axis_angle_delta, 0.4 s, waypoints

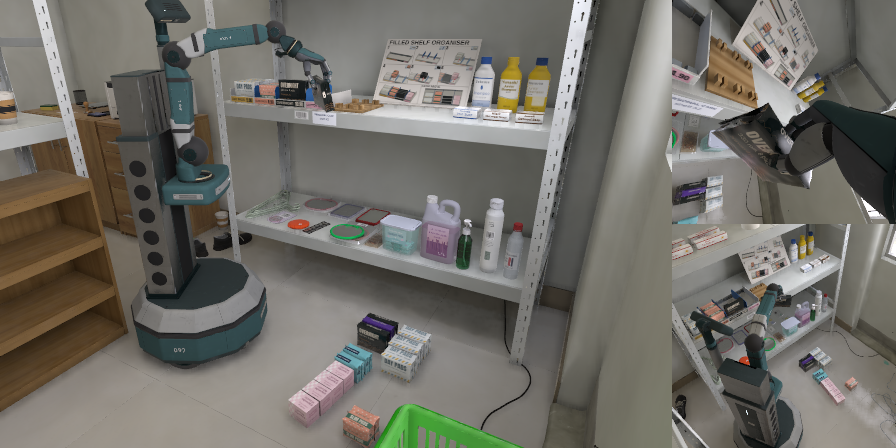R 548 66 1063, 25 -14 -96, 92 35 18, 19, tips 15 29 125, 22 63 126, 4 64 125. Base. Camera 683 -1653 1253, -4 92 -40, 100 4 -1

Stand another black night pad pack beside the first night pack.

position: -3.6 12.4 8.4; rotation: 0.02 -0.12 0.99 15.3; gripper: 0.4; thumb: 0.0 0.3 -0.1; index: 0.0 -0.3 -0.1; middle: 0.0 -0.1 -0.1
base: 0.0 0.0 0.0
